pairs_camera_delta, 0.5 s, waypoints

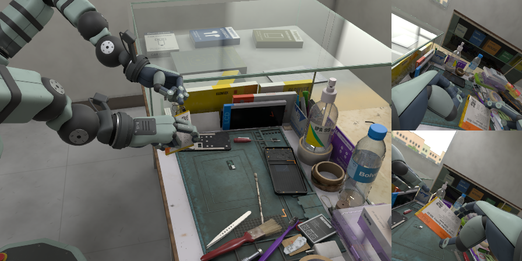R -37 21 715, 43 41 80, 89 -32 -32, 57, tips 12 5 104, 20 74 105, 5 74 105, -9 36 47. L -33 -62 767, 41 77 -49, -83 11 -54, 0, tips 18 -37 67, 15 -38 104, 5 -37 62, -8 -34 56. Camera 620, 0 -79 -61

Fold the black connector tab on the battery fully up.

R: position x=+8 y=+0 z=+0 rotation rx=-0.7 ry=-0.3 rz=+0.5 grip=-15 thumb thumb_x=+2 thumb_y=+34 thumb_z=-7 index index_x=+0 index_y=-18 index_z=-1 middle middle_x=+0 middle_y=-16 middle_z=-2 ring ring_x=+0 ring_y=+0 ring_z=+0 | L: position x=-7 y=-18 z=+8 thumb thumb_x=+0 thumb_y=+0 thumb_z=+0 index index_x=-1 index_y=-3 index_z=+1 middle middle_x=-1 middle_y=+0 middle_z=+0 ring ring_x=+0 ring_y=+0 ring_z=+0
